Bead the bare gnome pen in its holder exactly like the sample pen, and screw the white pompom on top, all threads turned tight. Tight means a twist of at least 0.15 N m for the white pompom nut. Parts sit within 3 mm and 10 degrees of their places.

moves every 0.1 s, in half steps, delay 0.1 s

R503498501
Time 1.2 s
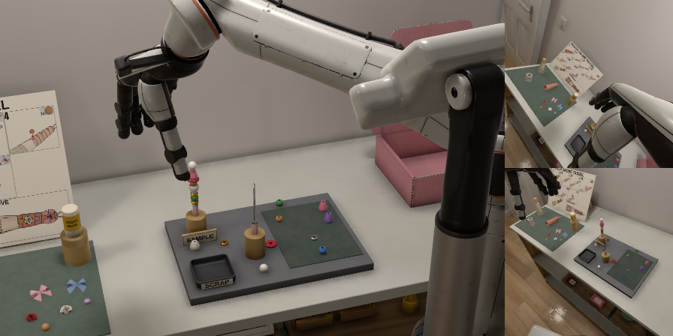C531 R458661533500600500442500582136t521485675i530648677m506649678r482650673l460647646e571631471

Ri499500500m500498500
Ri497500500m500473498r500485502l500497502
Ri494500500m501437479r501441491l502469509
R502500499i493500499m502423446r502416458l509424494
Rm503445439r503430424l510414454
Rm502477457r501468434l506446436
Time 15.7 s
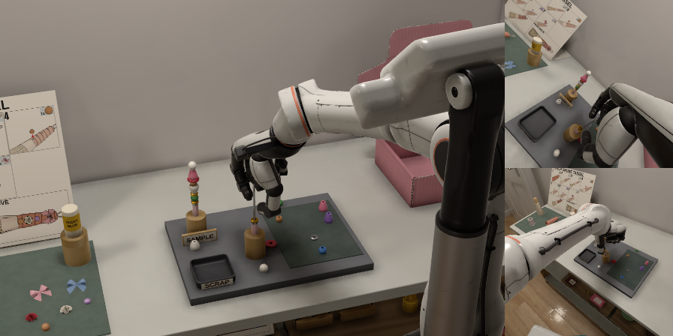C531 R496721584500600500452500588020t524537656i524596657m508562605r486557593l470556585e566631470

R508420523498486501500
R512444536496480502500
R514468546496476502500
R516488552496472502500
R516502552497470503500
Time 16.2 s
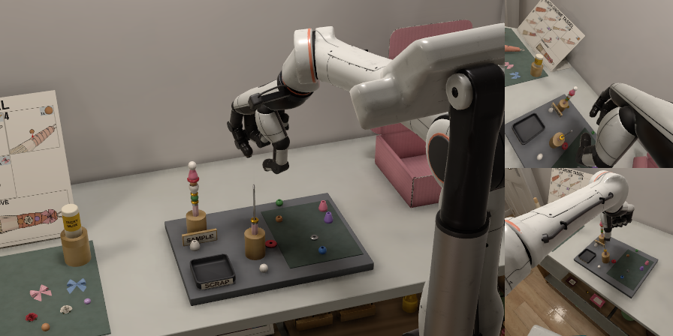C531 R498703591499600499439500579025t524534655i524599657m508562605r486557593l470556585e563631474

R519512557498468505500
R520520559497468503500
R518528560497466503500
R518536560497466503500
R520546559497466503500
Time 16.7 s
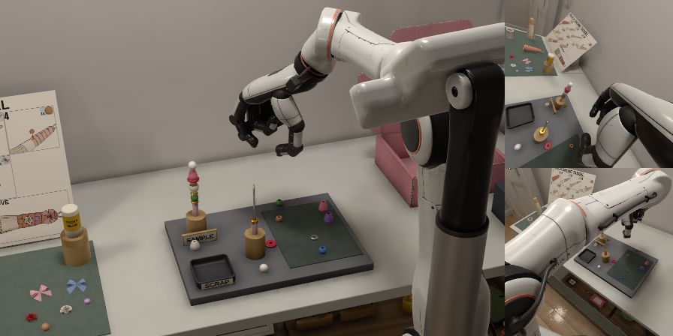C531 R502707607498600496417500556025t524534655i524599657m508562605r486557593l470556585e558634495

R520556559497466503500
R516568556496468502500
R516576552496472502500
R513576538498478501500
R509572525500484500500
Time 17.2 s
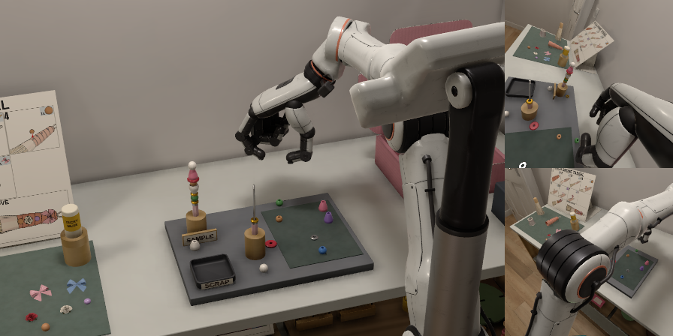C531 R507724623498600492404500527025t524534655i524599657m508562605r486557593l470556585e556646523

R504564514501492502500
R502550505501498502500
R502526499
R501506497502500499500
R501498497
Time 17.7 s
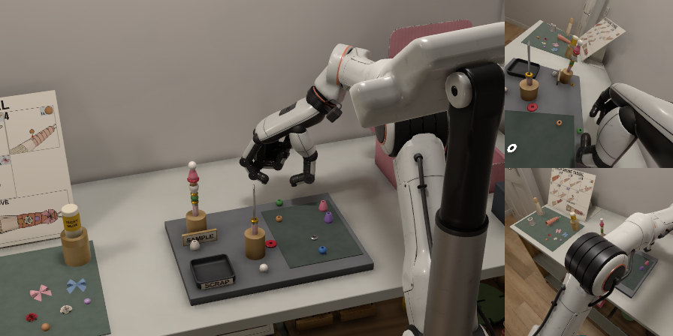C531 R508739627498600491402500519025t524534655i524599657m508562605r486557593l470556585e556653532

hold
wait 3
R498498496
hold
hold
hold
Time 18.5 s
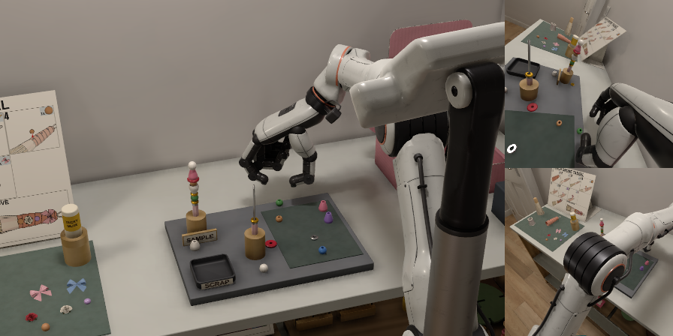C531 R508739627498600491402500519025t524534655i524599657m508562605r486557593l470556585e556653532

R500506500t501508500i501494500
R500516500i501489500
R501522497t500508500i501489500
R501524497t500507500i501494500
R501524497t499497499i500499499
R500522496t500497499i500499499m500500498r500500498l500500498
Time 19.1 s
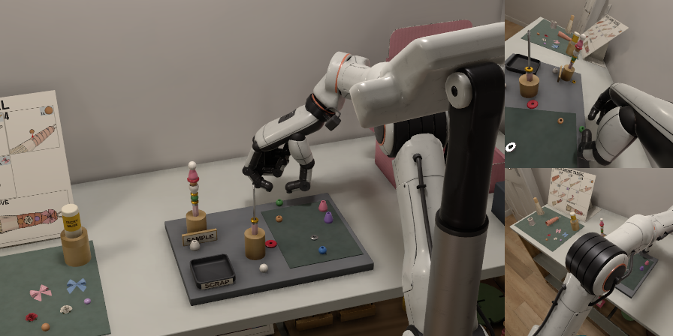C531 R508744627498600491402500519010t524543655i525588657m508561605r486557593l470556585e556654533

R500520496t500499500i500498500m500500501r500500501l500499500
R500518496t500505500l500500501
R500514496t500503500i500499500m500500501r500500501l500500501
R501510497t500502499i500498499m500501497r500500498l500501498
R499508498t500499500i500499499m500501500r499500500l501500500
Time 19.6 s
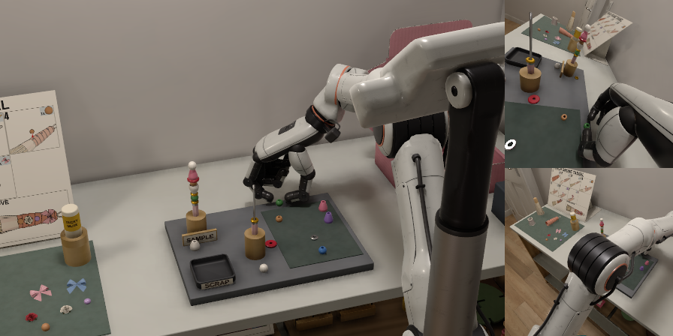C531 R508750627498600491402500519008t524545654i525587657m509561605r486557594l470555585e556654534

R499506498t500501500i500498499m500500499r500500499l501500499
Rm500500499r500500498l501500498
R501500497m500500497r500501497
Rt500502500i500499500m500500502r500500502l500500502
Rt500505501i500496501
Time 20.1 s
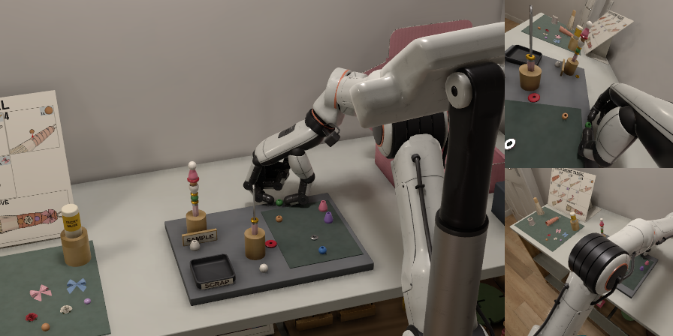C531 R507752627498600491402500519007t524545654i525586656m509562602r486557591l470556582e555655534

Rt500505500
Rt500504500i500495500
Rt500504500i501494500m500501501
Rt500500499i500498499m500501500r500500499l500500499
Rm500501498r500500497l500500497
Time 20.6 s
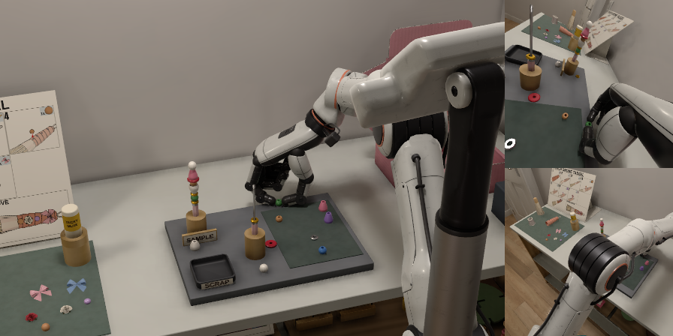C531 R508752627498600491402500519000t524550655i526582657m509561605r486557594l470556585e555655534

Rm500500497r500500496
Rt501502499i501498499m500500496l501501497
R501496497r500501498
hold
hold
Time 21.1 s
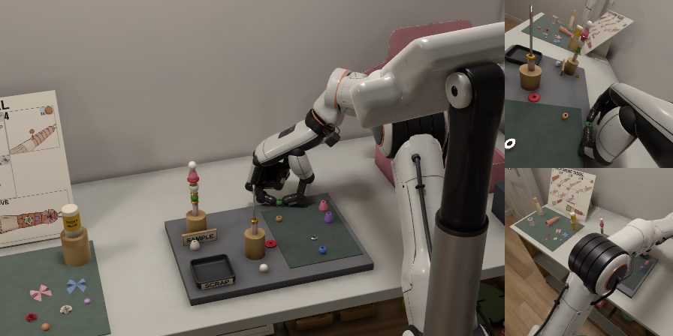C531 R508752627498600491402500519001t524549654i526581657m509562601r486557590l470556581e556655534

hold
R500494500
R500490500
R499484498
R501476497
R498462490
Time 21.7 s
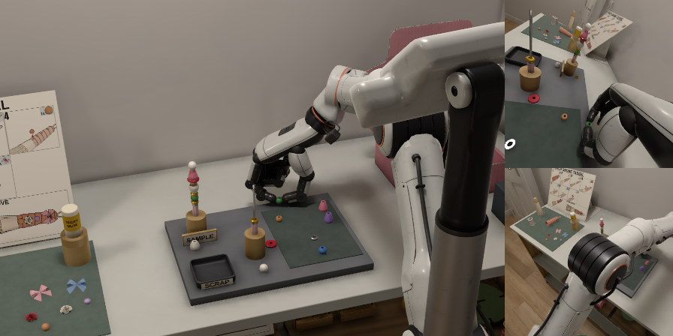C531 R508750627498600491402500519001t525550654i526581657m509562600r486558590l470557581e556654534

R496450480500498500500
R490438463
R485432452500498500500
R481426443500498500500
R480426435498496501500
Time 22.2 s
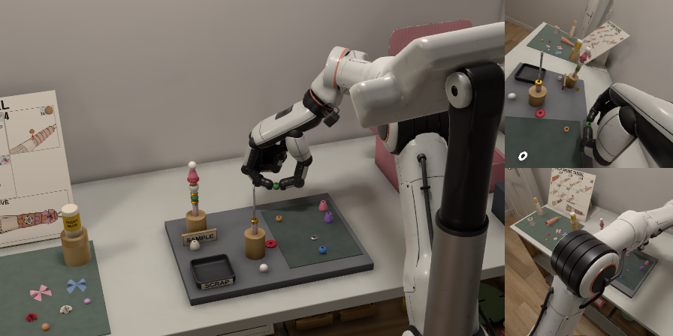C531 R505736620498600492402500518001t525550654i526581657m509562600r486558590l470557581e556647525

R480428430
R479430428497496499500
R479434428497496499500
R478436425497496499500
R481444427497496499500
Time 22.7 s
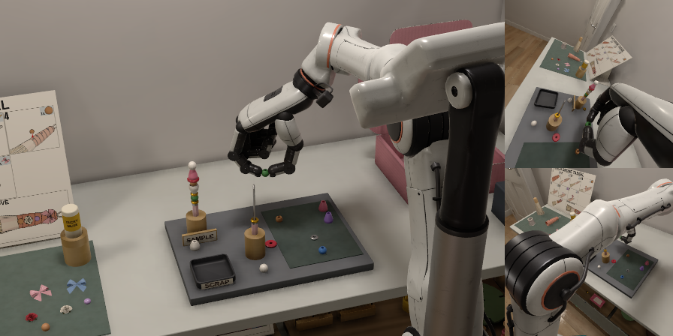C531 R500716601498600492401499515001t525550654i526581657m509562600r486558590l470557581e556637506

R481454432
R484476444498498501500
R487494456498496501500
R494502476
hold
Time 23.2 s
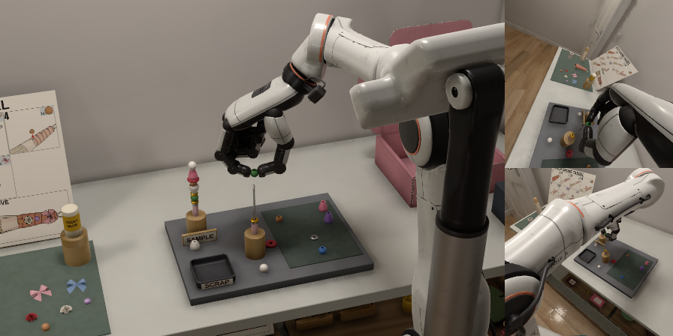C531 R495707584499600492401500512001t525550654i526581657m509562600r486558590l470557581e558633492

R502498499
hold
hold
hold
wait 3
R503506501
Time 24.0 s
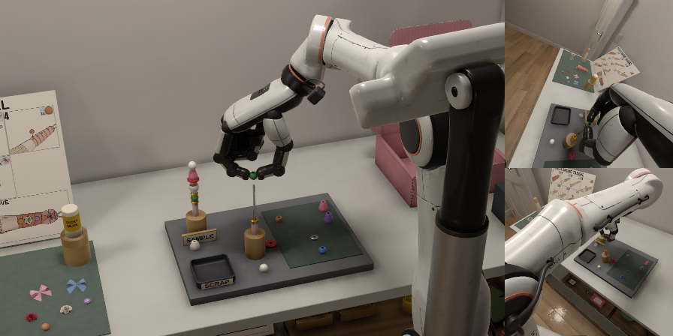C531 R495708583499600491401500512001t525550654i526581657m509562600r486558590l470557581e558633492

R503512503
R503512501
R502510499
R501508497
R501508497
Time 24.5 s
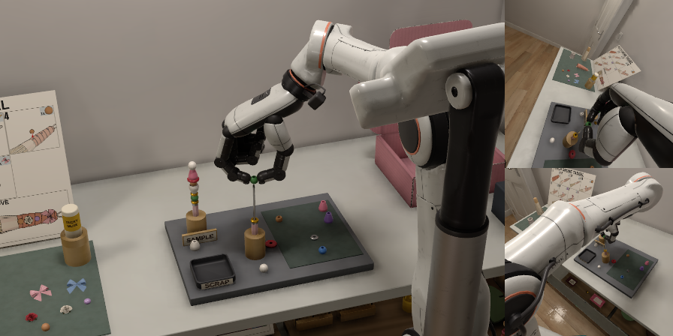C531 R495711584499600491401500512001t525550654i526581657m509562600r486558590l470557581e558633493

R502510499
R502514499
R502520499
R500526500
R500536500
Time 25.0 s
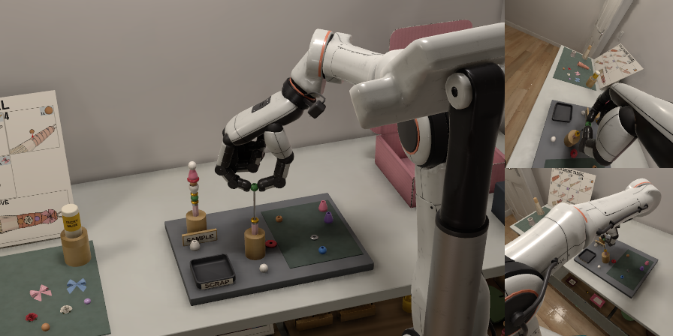C531 R495715584499600491401500512001t525550654i526581657m509562600r486558590l470557581e558633493

R502544499
R502544499
R502544499
R502538499
R501530497i500499500r500500499l500500499
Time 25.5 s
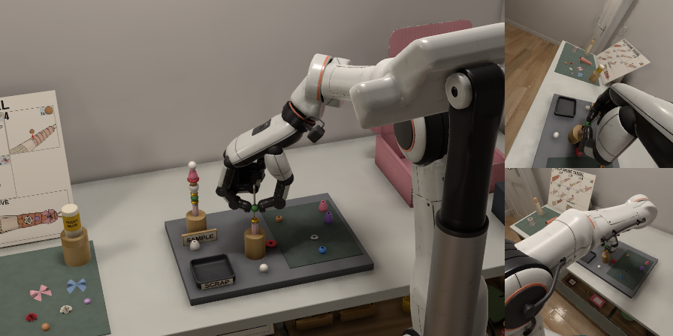C531 R495727584499600491401500512001t525550654i526581657m509562600r486558590l470557581e557634496

R501516497t500501500l500500499
Rt500499500i500501500r500500501l500500501
Rt500498500r500500501l500500501
Rt500497500i500502500
Rt500497500i500503500
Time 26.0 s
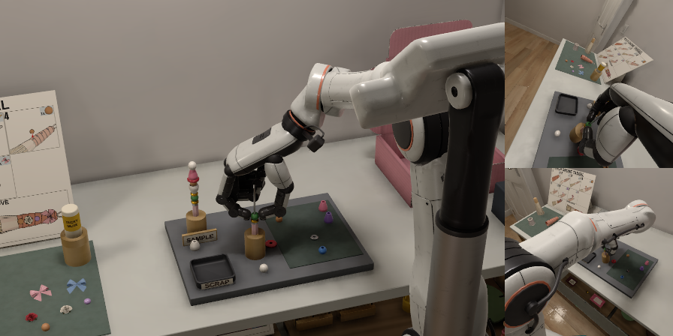C531 R495731584499600491401500512002t524548654i526582657m509562600r486558590l470557581e557634497

Rt500497500i499505500m500500501
Rt500499500m500500503r500500502l500499502
Rm500500504r499500503
hold
Rm500500502r500499502l501500502
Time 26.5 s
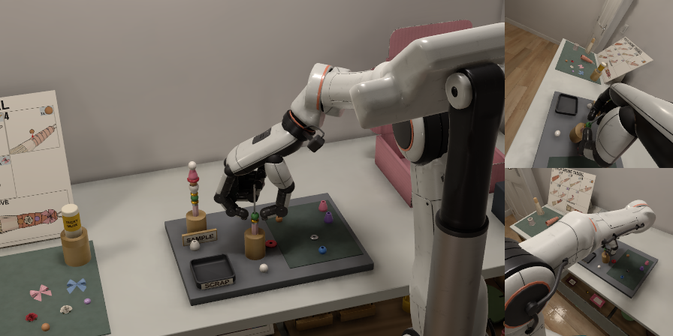C531 R495730584499600491401500512008t524546654i525587657m509562604r486558592l469556583e557634497

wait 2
R500472500t500495500i499505499
R497442503t499489501i498511499m500500501
R493420510t499489502
R485412515t499493500
R474416525
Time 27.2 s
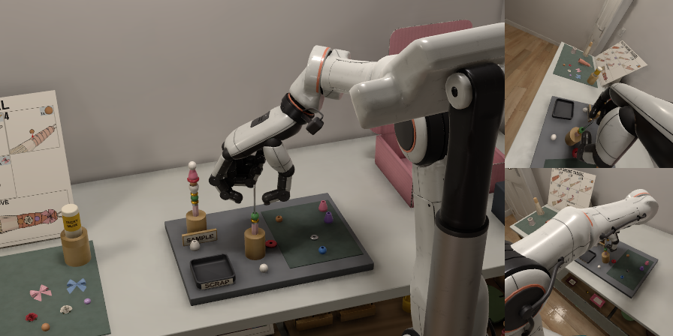C531 R494720585498600492401499512021t524537655i524597656m509562605r486557594l470556585e557634495

R462424537
R448444551
R439470560
R434500564
R436526563
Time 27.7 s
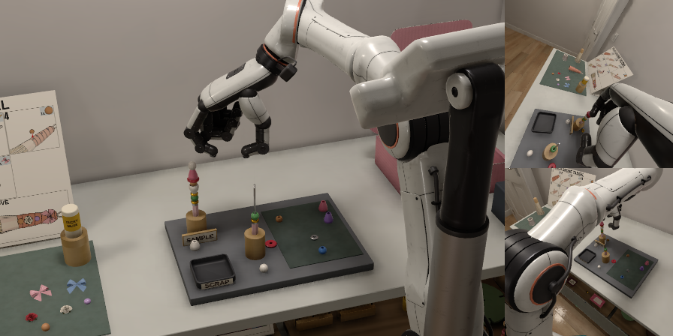C531 R482702597499600491401500512025t523534654i524599656m509562606r486557594l470556585e552638507

R445554553
R456572544
R469586529
R483590516
R494588507
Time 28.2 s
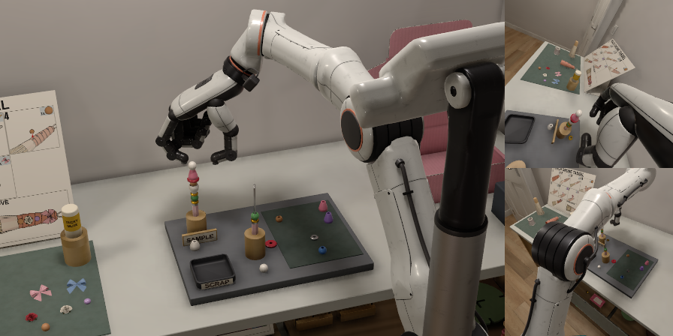C531 R468717610500600490401501512025t523534654i524599656m509562606r486557594l470556585e543649523

R500582500
R503570497
R504556498
R504530498
hold
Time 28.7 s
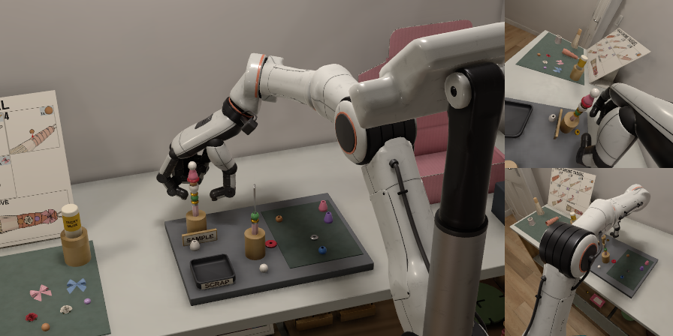C531 R467738611499600491401500512025t523534654i524599656m509562606r486557594l470556585e541651526

hold
hold
R500506500t501505500i500498500
R499516498t501511500i501492500
R500522496t501513500i501489500
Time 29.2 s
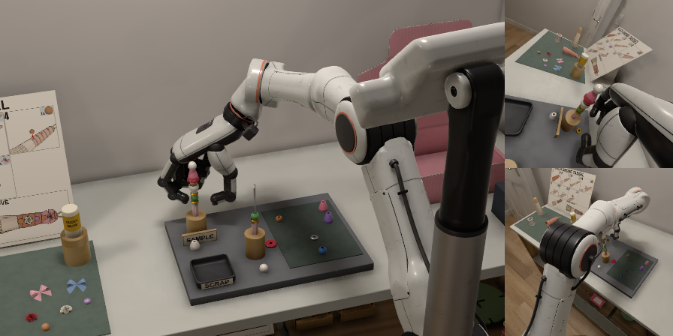C531 R467740611499600491401500512024t523535654i524598656m509562606r486557594l470556585e541651526

R500524496i501489500
R501524497t500505500i500495500
R501524497t500493500i500499500
R503520497t500494500i500498500m500500498r500501498l500500498
R502518495t500498500m499500500r499500500l500499500
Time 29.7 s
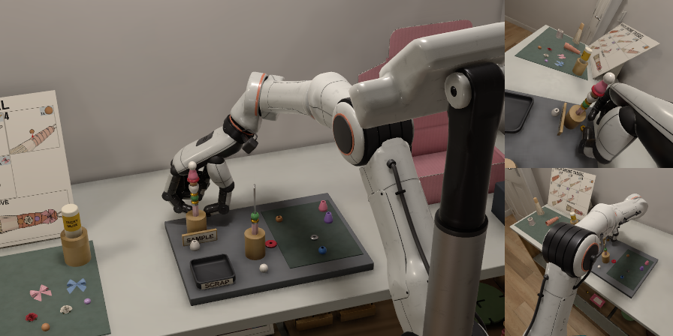C531 R467747611499600491401500512006t524547655i525587656m509562606r486557594l470556585e541652527

R501514497t500502500i500499500
R499510498t500504499i500499499m500500499r500500499l500500499
R501508497t500504500i500499500m500501501r500500501l500501500
R501506497t500502500m500501500r500501500
R502502499i500499500m500500498r500501498l501500499
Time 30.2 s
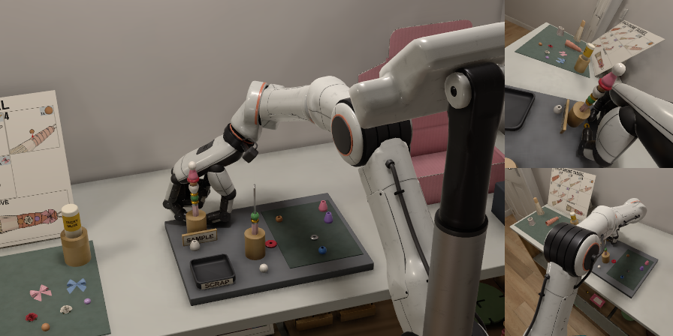C531 R467751610499600491401500512006t524546654i525585656m509561604r486557593l469556584e540653528

R502500499i500498499m500500497r500501497l501500497
Rt500504500i500497500m500500501r500500501l501500501
Rt500505500i500496500m500500503
Ri500496500
Rt500504500i501495500
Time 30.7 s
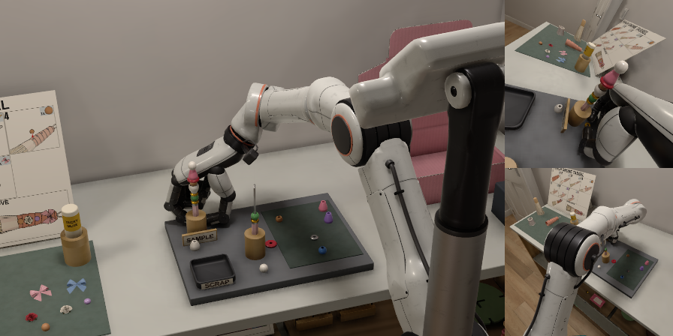C531 R467752610499600491401500512001t524550654i525583657m509561604r486557593l470556584e540653528

Rt500503500i501495500
Rt500499500i500499500
Rt500500499i500499499m500500498r500500498l500500498
Rm500500496r500500497l500500497
Rt500503499i500498499r500500496l500500497
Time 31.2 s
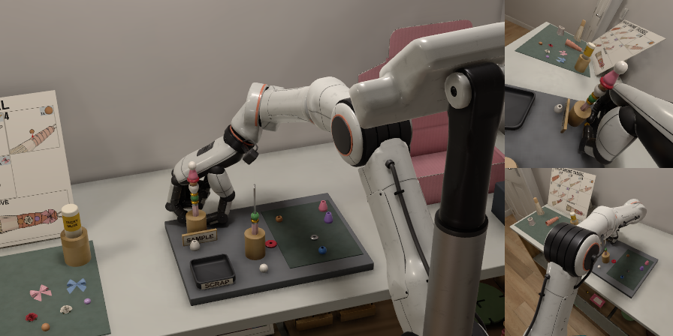C531 R467752610499600491401500512000t524551655i526580657m509562605r486557593l470556584e540653528

R501496497m500500497l500500498
Rl500500498
Rr500501499
Rm500500499
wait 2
R502494499
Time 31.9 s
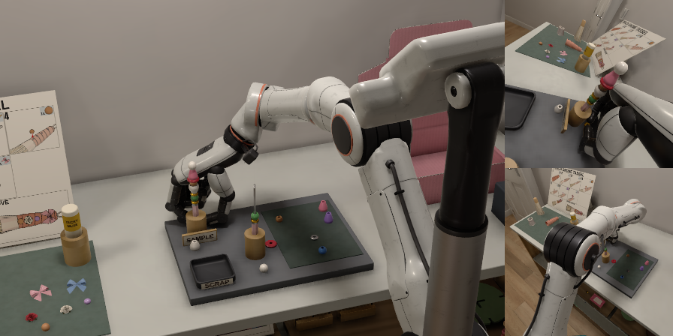C531 R467751610499600491401500512000t524551655i526580657m509562600r486558589l469556580e540653528

R502490499
R501482502
R501476502
R502462499
R502448499
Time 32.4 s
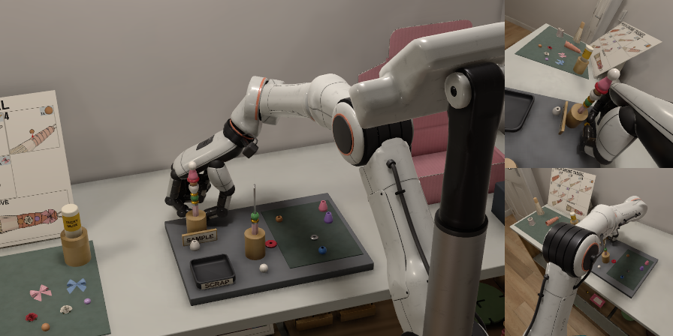C531 R467747610499600491401500512000t524551655i526580657m509562600r486558589l469556580e540652527

R502430499
R500418500
R502410499
R502408499
R500404500
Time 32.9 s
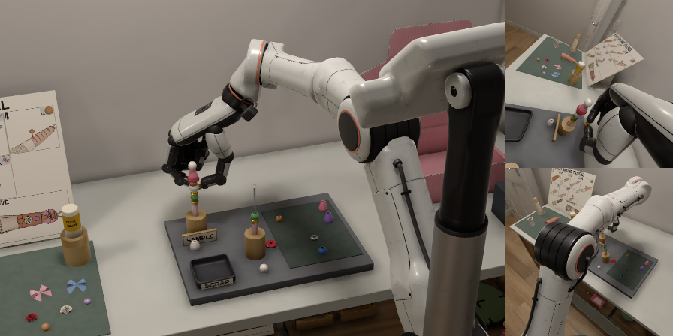C531 R467726611498600492401499512000t524551655i526580657m509562600r486558589l469556580e542649523

R503406497
R517414484
R534426468
R551452451
R565476439
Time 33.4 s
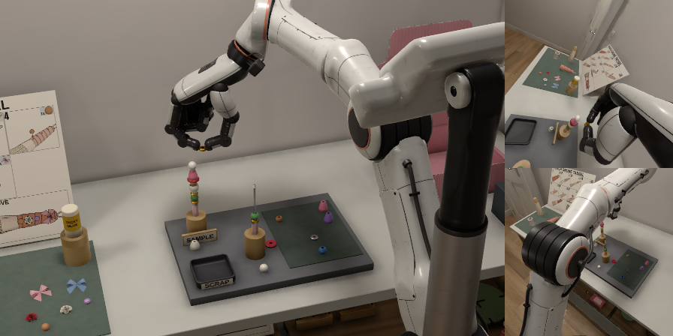C531 R472704606498600492401499512000t524551655i526580657m509562600r486558589l469556580e545645518

R571494433
R569502434
R565510439
R557514446
R545522458
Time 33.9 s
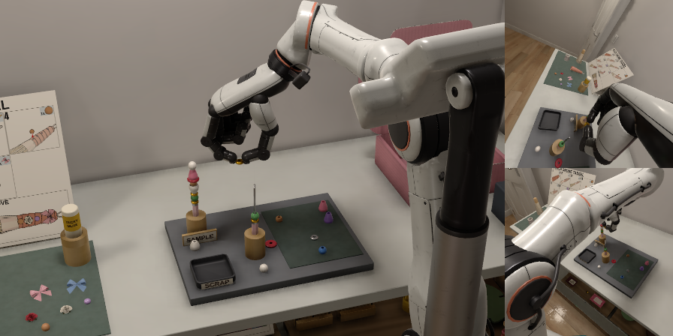C531 R490703589498600493401498512000t524551655i526580657m509562600r486558589l469556580e556635498

R531526471
R513518485
hold
R502500499
R502500499499500498500
